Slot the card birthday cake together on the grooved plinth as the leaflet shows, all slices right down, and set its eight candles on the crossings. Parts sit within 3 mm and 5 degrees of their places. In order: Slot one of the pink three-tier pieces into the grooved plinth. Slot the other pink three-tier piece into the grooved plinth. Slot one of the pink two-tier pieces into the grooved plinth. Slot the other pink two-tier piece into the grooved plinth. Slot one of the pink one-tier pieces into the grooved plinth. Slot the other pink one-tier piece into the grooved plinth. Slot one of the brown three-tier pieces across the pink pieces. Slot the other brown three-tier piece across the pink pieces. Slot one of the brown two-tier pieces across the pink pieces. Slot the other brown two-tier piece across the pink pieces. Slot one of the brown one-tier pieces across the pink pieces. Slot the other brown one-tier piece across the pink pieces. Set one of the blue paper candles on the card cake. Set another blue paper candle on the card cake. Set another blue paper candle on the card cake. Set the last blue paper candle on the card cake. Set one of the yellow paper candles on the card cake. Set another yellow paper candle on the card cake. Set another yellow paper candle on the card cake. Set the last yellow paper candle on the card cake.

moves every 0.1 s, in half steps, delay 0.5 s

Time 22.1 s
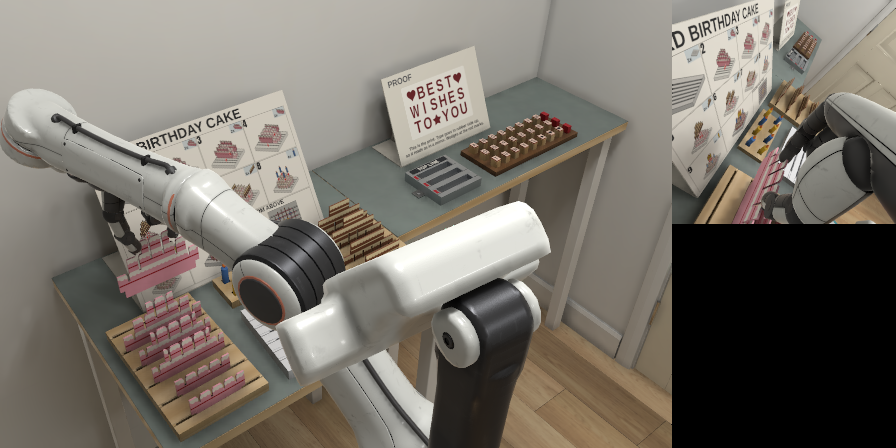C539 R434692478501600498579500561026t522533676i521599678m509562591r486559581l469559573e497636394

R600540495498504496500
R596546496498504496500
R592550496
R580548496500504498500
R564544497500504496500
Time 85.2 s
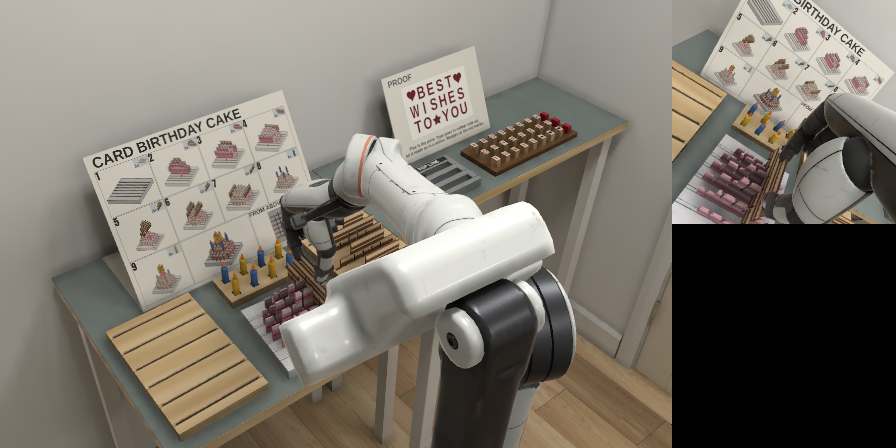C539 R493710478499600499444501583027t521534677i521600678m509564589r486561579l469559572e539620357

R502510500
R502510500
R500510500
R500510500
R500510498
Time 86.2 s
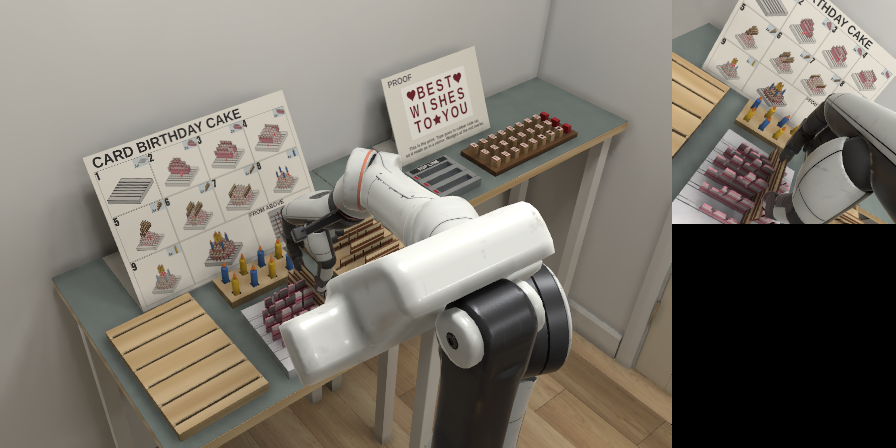C539 R493716478499600499444501583027t521534677i521600678m509564589r486561579l469559572e539620359

R500508500
R500508498
R502510498
R502508500
hold
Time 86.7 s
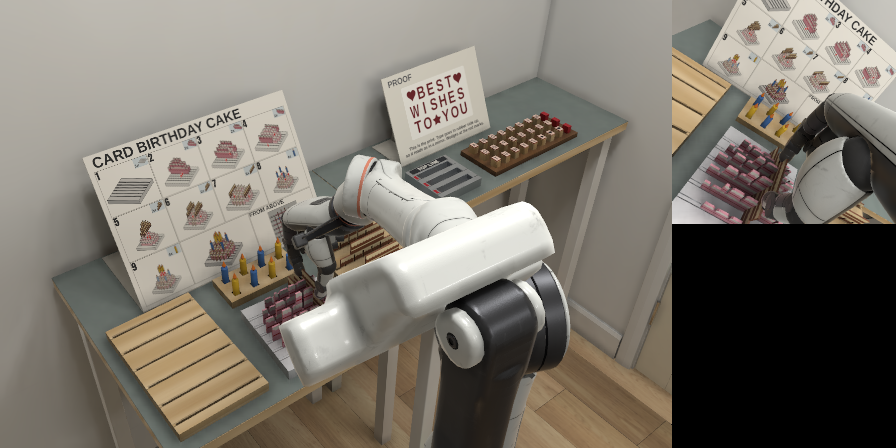C539 R493719478499600499444501583027t521534677i521600678m509564589r486561579l469559572e539620360

R500502500
hold
hold
hold
Rt500504499i501496499
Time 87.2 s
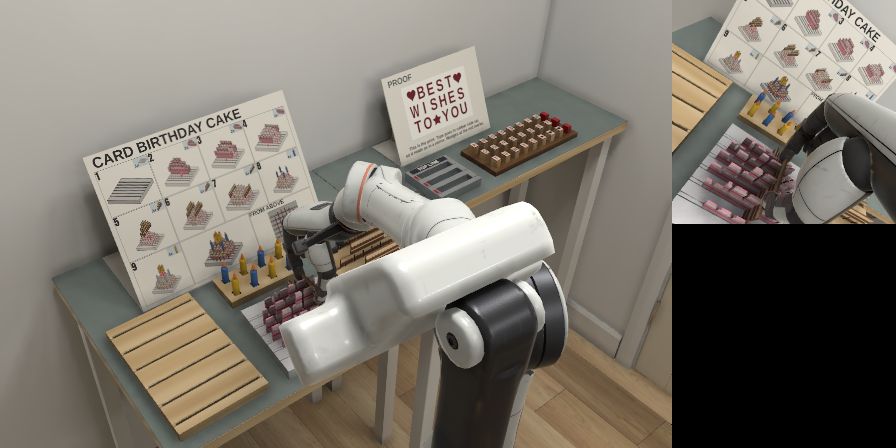C539 R493721478499600499444501583027t521534677i521600678m509564589r486561579l469559572e538620361

Rt501500500i500499500
Rt500499500i500501500
Rt500499500i500502500
Rt500498500i500502500
Rt500497500i500503500
hold
Rt500497500m500498506r500499502l500499502
Rm500497510r500497509l501497507
Rm500497511r500498506l500498505
R502492498m500500509r500499504l502497505
R502476498m500501506r500497505l501498504
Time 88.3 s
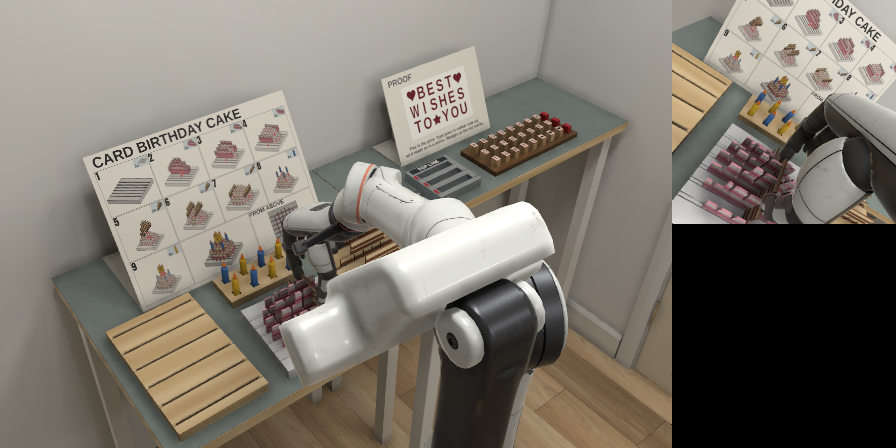C539 R493721478499600499444501583033t521530677i521604678m509564589r486561579l469559572e538620361

R502462504500504502500l501498504
R505458512500510500500r500498504
R509466524500520500500t500496500i500504500m499500501r500500502l500500502
R514478533498528500500r500501502l500501502
R516490539498534500500t500497500
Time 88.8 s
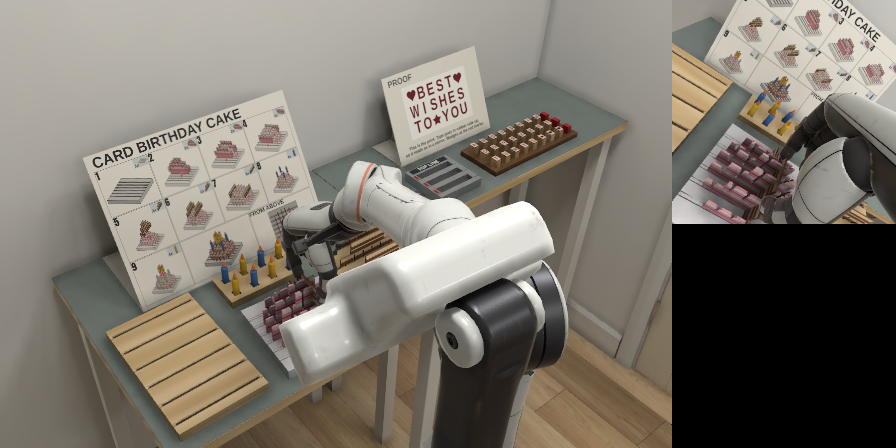C539 R493719478499600499444500583033t521528677i521604678m509561603r486558588l470555580e539620360

R516494543500536498500r500501502
R516496543502534498500
R516496543502534498500
R518498541502536498500
R518498543502536498500
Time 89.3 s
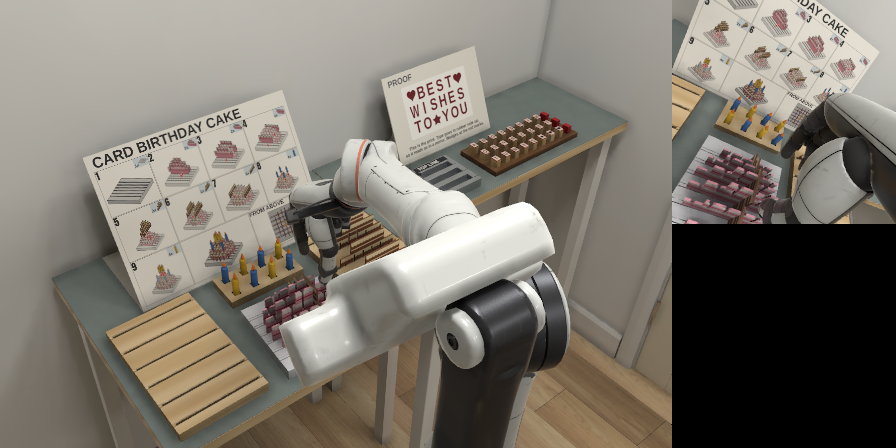C539 R496712485498600498463501593039t521525677i521608678m508562605r486556593l469555584e538620361

R516500543502536498500
R516500543502536498500
R516500543502536498500
R518502543502536498500
R516504543502536496500
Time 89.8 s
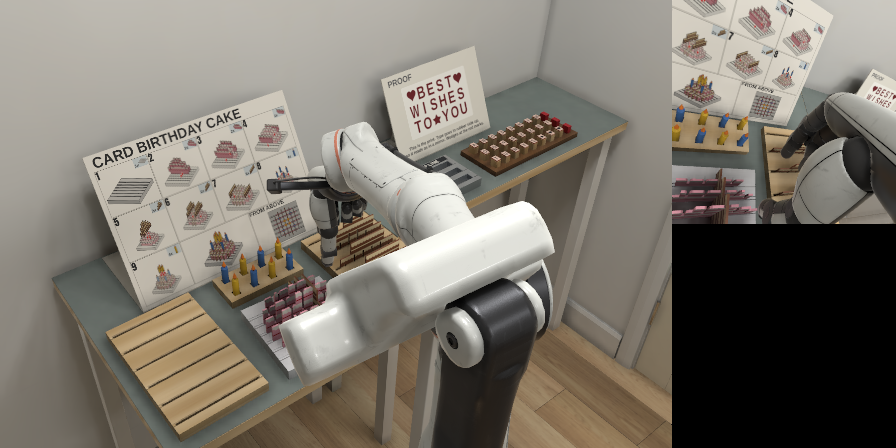C539 R500711497498600499495501600039t521524677i521609678m508562605r486557594l469555584e536620369

R516504541500536498500
R516504541500534498500
R518506541500534498500
R516506543502536498500
R516506543502536498500
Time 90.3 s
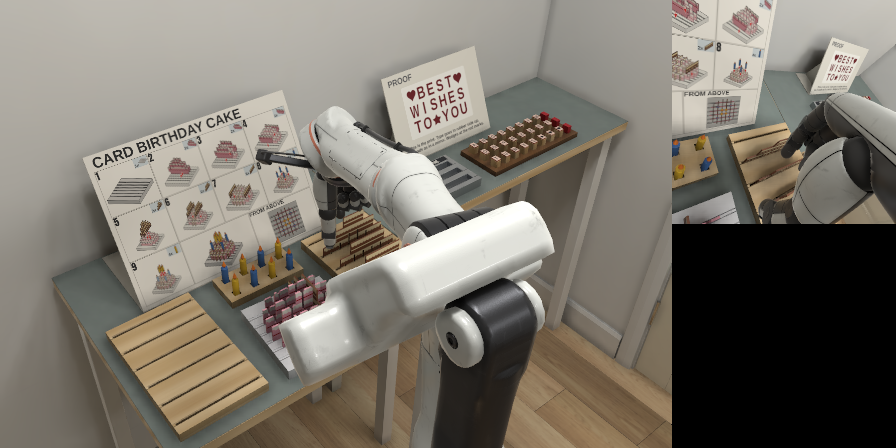C539 R505711509498600500529501596039t521524677i521609678m508562605r486557594l469555584e532622381

R516508541500534498500
R516510539500534498500
R516512535500530498500
R513512529500526498500
R509512522500520498500
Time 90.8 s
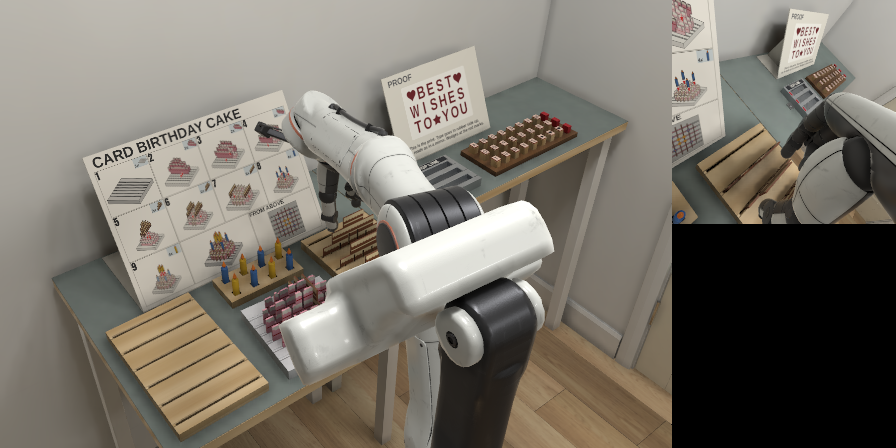C539 R509713521499600500559501581039t521524677i521609678m508562605r486557594l469555584e527626395

R507510514500512498500
R504508506502506500500
R502502502502502500500
hold
hold
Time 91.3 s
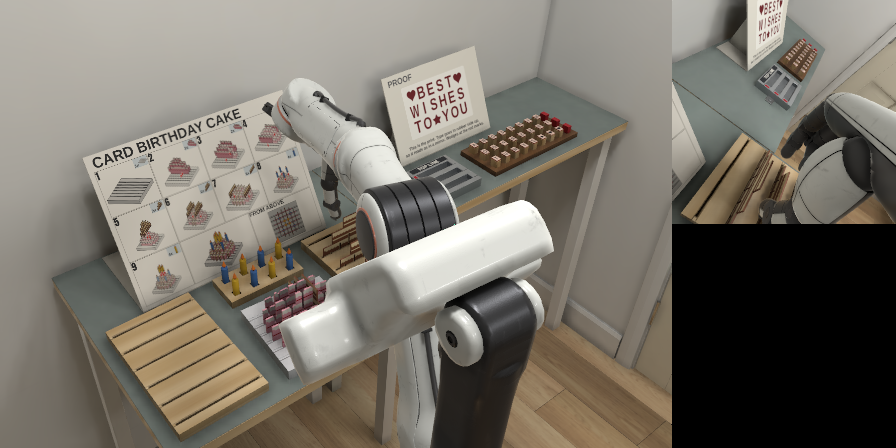C539 R513716530500600500578500562039t521524677i521609678m508562605r486557594l469555584e522634409

hold
R498510500
R498520502498500498500
R498528502
R500526500
R500520498
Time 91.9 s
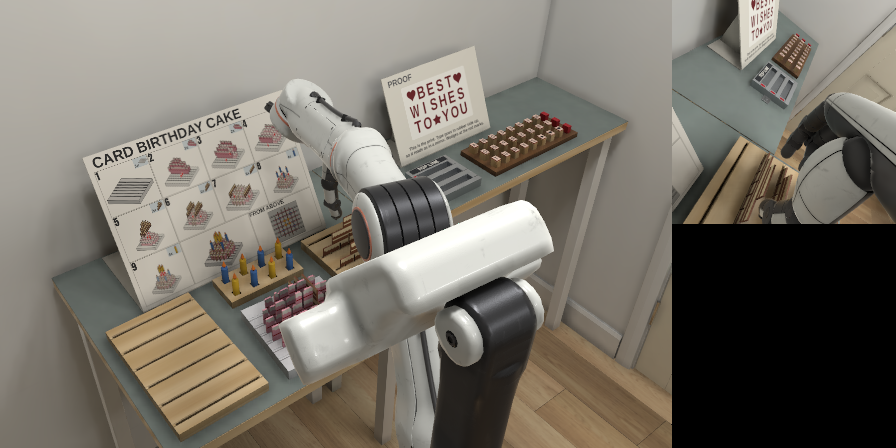C539 R513717532500600500580500560039t521524677i521609678m508562605r486557594l469555584e522635410

R500514498
hold
hold
R502498498
Rt500506500i500495500
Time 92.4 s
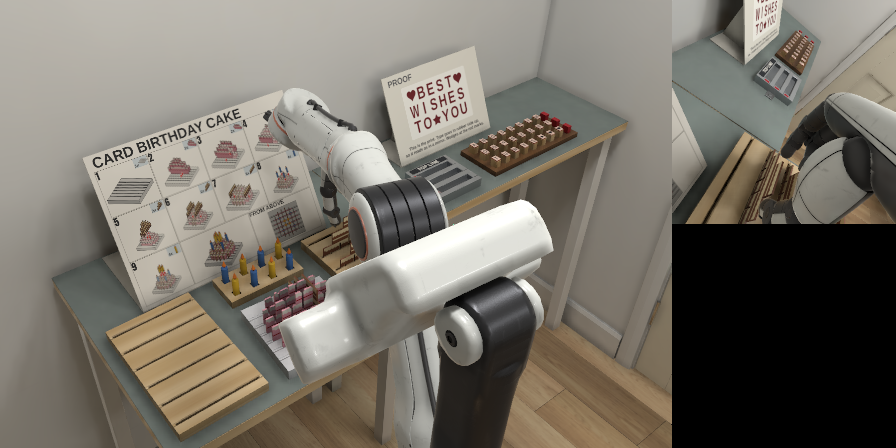C539 R513723532501600499580500560039t521524677i521609678m508562605r486557594l469555584e521636413

hold
R500498498t500506500
Rt500505500i500496500
Rt500504500i500496500
Rt500504500i500496500
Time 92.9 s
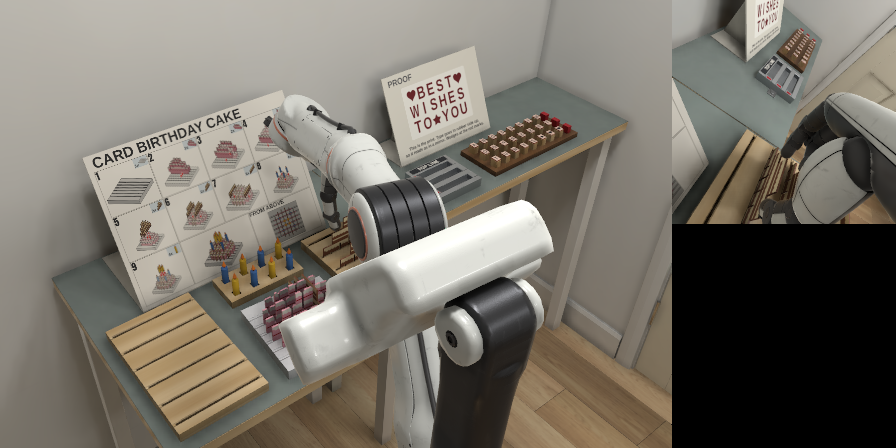C539 R513725532501600499580500560038t521526677i521608678m508562605r486557594l469555584e521636413

Rt500504500i499495500
Rt501501500i500499500
Rt501504499i501495499m500500499r500500498l501501499
Rt501508498i501492498m501500495r500500496l501501496
R502492498r500500496
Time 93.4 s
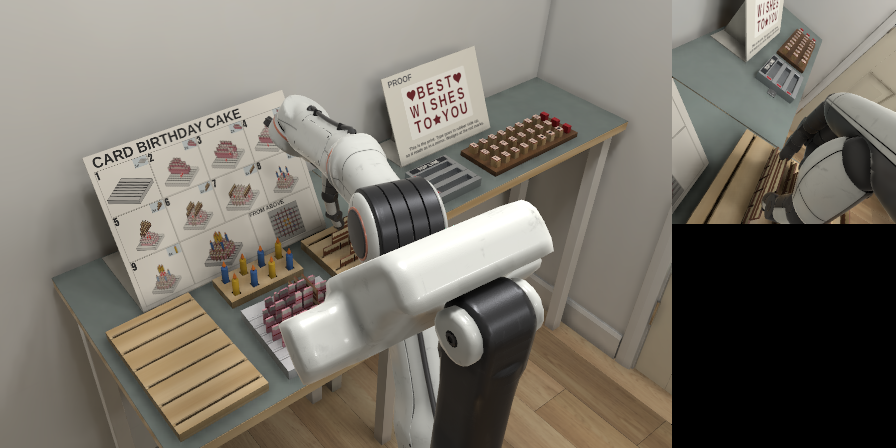C539 R513725532501600499580500560026t521534677i521602678m508561605r486557594l469555584e521636413

R500478498t500508499i500492499m500500495r500500496l501501496
R500462496500498500500m500500495r500500496l501501497
R498454492500494500500r500500496l501501497
R493448480500486500500m500500496r499501496l500501497
R486446465500474500500m500500496r499501496l500501497
R482448455500468500500
R480454451500464502500m500501496r500501496l500501497
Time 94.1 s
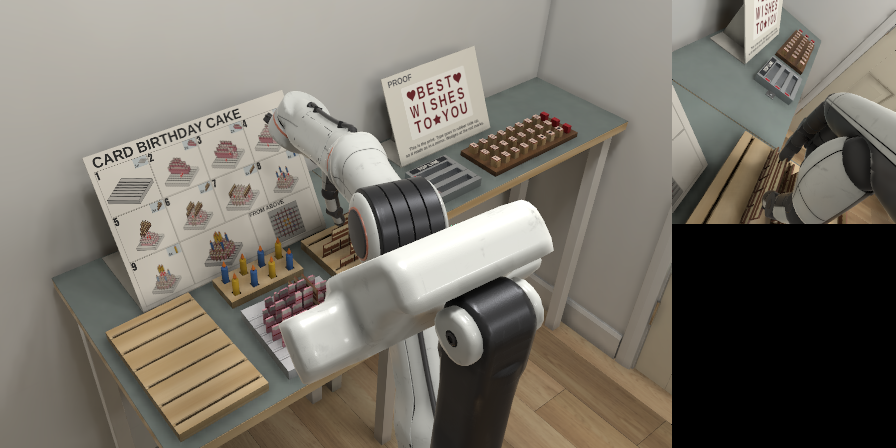C539 R513721532501600499580500561025t521535677i521601678m509561598r486557588l470557579e521636412

R480460451500464502500
R482464451500464500500
R482466451498464500500t500508498m500502498r500502499l500501499
R482470451498464502500
R482472451500464502500
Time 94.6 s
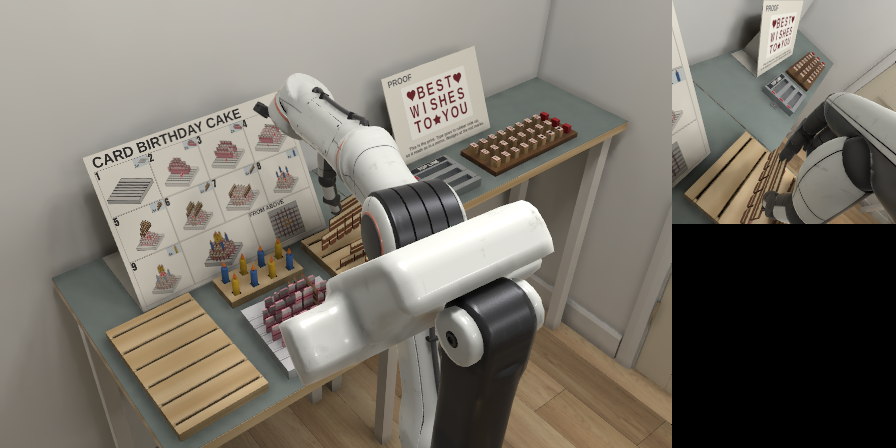C539 R509708523501600500563500578025t521534677i521601678m509562592r486558583l470558575e526627398

R482472451500464502500r499502499
R482474451498464502500
R482476451498464502500
R480478451500464502500
R480480451498462502500
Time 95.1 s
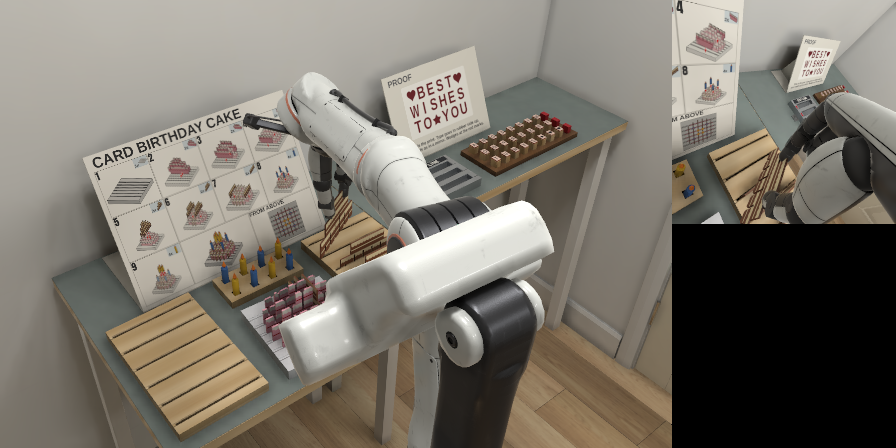C539 R503700510501600500533500595027t521535676i521601678m509564589r486560580l469560573e532622381

R482482451498462502500
R482484451498464502500
R480486451498464502500
R480490451498464502500
R480494453498464502500
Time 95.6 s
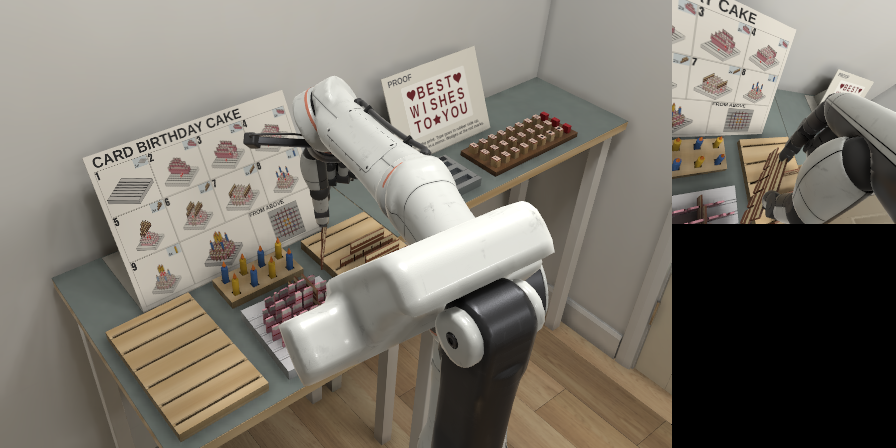C539 R497694497502600500498500600027t521535676i521601678m509564589r486561580l469560572e537620367

R482500455496464502500
R484508459496468502500
R486516465498474504500
R489520474498482502500
R495524484496490502500
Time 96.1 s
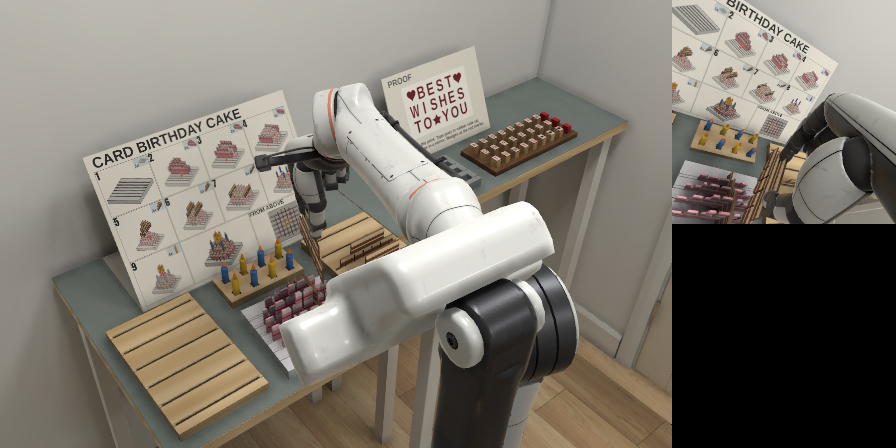C539 R492691484502600501465500594026t521535676i521601678m509564589r486561580l469560572e540620356

R498520492496494502500
hold
hold
hold
R502500500502500500500
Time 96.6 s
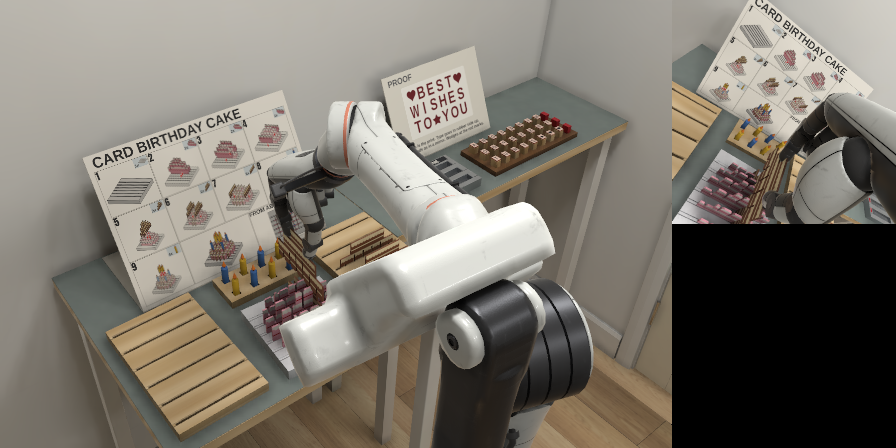C539 R488695475501600500445501584026t521535676i521601678m509564589r486561580l469560572e541621353

R502504500504500502500
R500506498
R500508498
R500508500
R502510500
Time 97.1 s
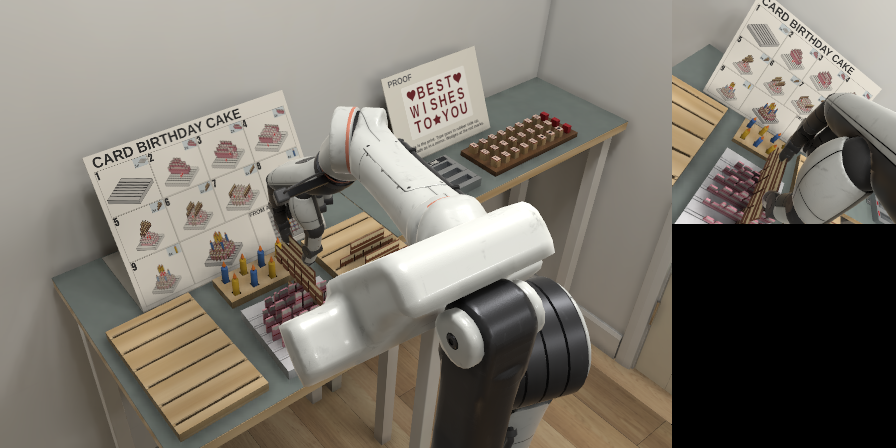C539 R488697475501600500444501583026t521535676i521601678m509564589r486561580l469560572e541621353

R502510500
R500510500
R500510500
R500510500
R502510500
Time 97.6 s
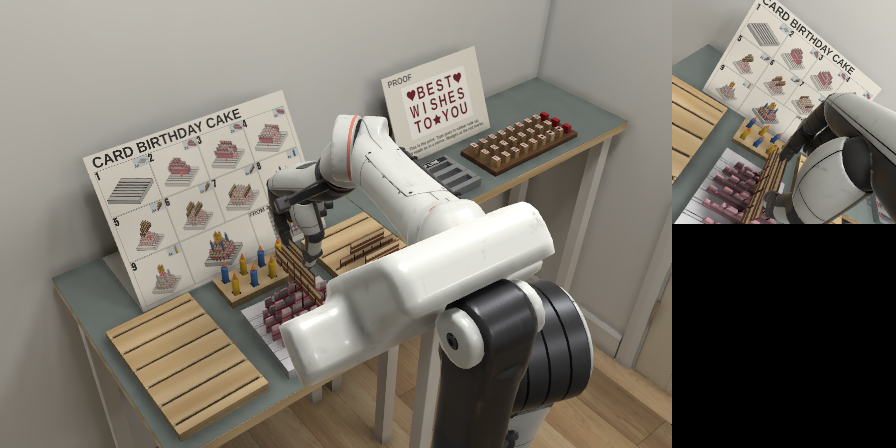C539 R488699475500600501444499583026t521535676i521601678m509564589r486561580l469560572e541621352

R502510498
R502510498
R500510500
R500510500
R500510500
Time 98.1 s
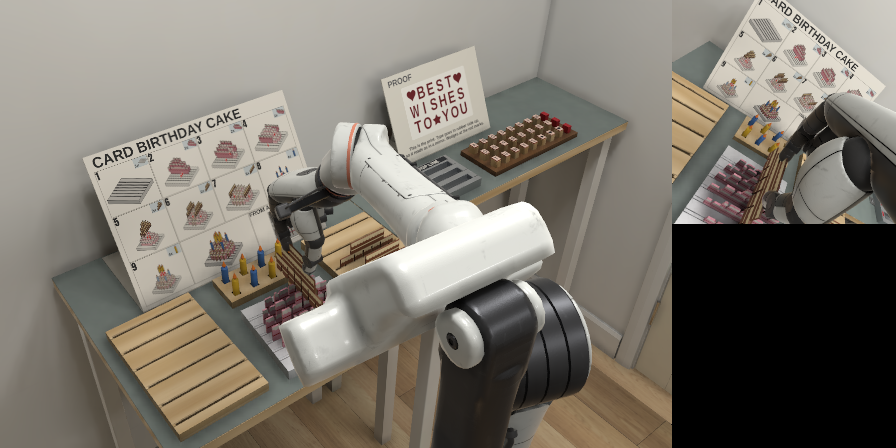C539 R488702475500600501444499583026t521535676i521601678m509564589r486561580l469560572e541621353

R502510500
R502510500
R500510500
R500510500
R502510498
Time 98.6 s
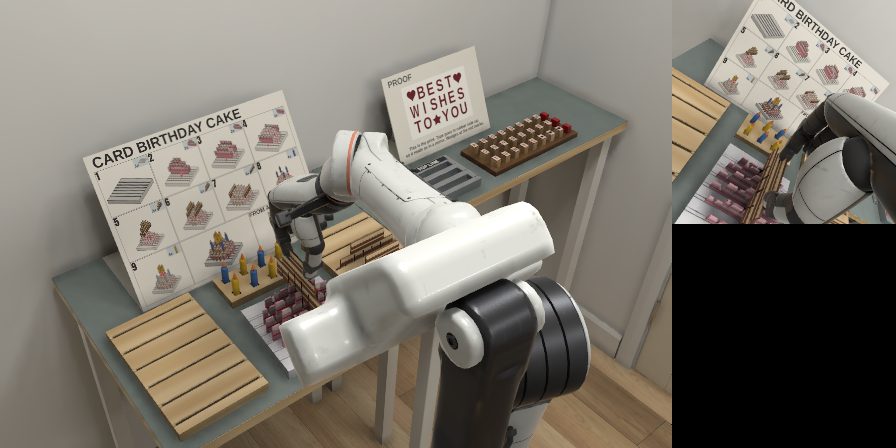C539 R488705475500600501444499583026t521535676i521601678m509564589r486561580l469560572e541621353

R502510498
R500510500
R500510500
R500510500
R502508500
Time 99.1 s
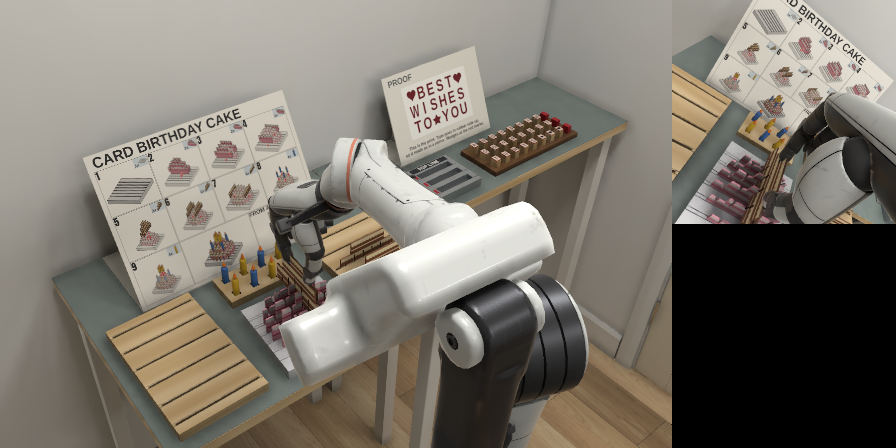C539 R488708475500600501444499583026t521535676i521601678m509564589r486561580l469560572e541620354

R502510500
R502510500
R500510500
R500510498
R500510498
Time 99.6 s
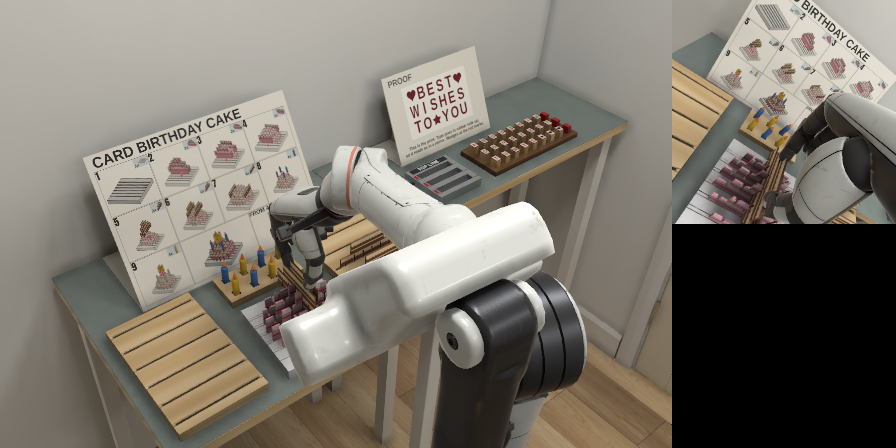C539 R488711475500600501444499583026t521535676i521601678m509564589r486561580l469560572e541620355

R502510500
R502510500
R502510500
R500510500
R500512500
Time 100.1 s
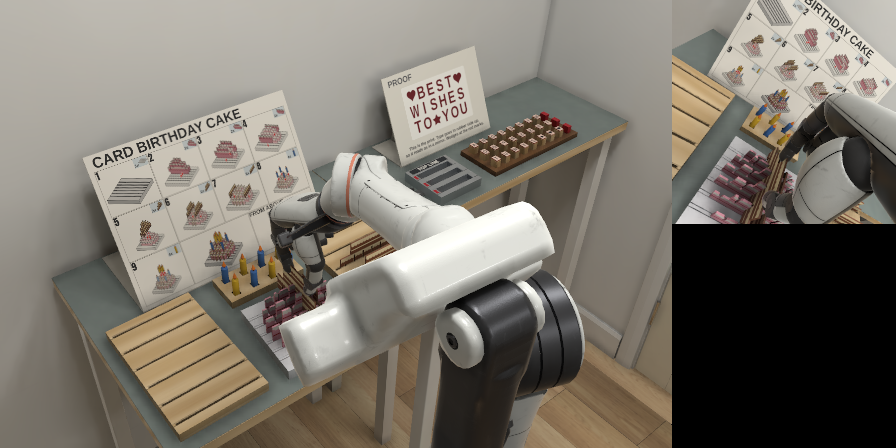C539 R488714475500600501444499583026t521535676i521601678m509564589r486561580l469560572e540620355

R502512500
R502510500
R500508500502502500500
R500510498
R502508498t499507499i501491498
